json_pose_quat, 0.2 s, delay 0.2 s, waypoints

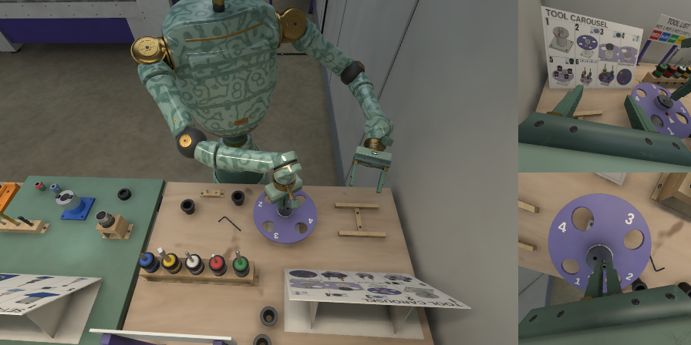R 518 8 169, 1 0 -100, 14 -99 0, 8. L 595 267 228, 69 -61 -40, -66 -75 1, 75. Base. Camera 921 -215 971, -56 20 -81, 38 93 -3
{"right": {"position": [0.518, 0.008, 0.169], "rotation": [0.002, 0.997, 0.071, 0.003], "gripper": 0.008}, "left": {"position": [0.595, 0.267, 0.228], "rotation": [0.196, 0.784, -0.293, 0.511], "gripper": 0.075}, "base": [0.000, 0.000, 0.000]}

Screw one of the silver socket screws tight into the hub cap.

{"right": {"position": [0.517, 0.009, 0.163], "rotation": [0.001, 0.997, 0.071, -0.001], "gripper": 0.000}, "base": [0.000, 0.000, 0.001]}
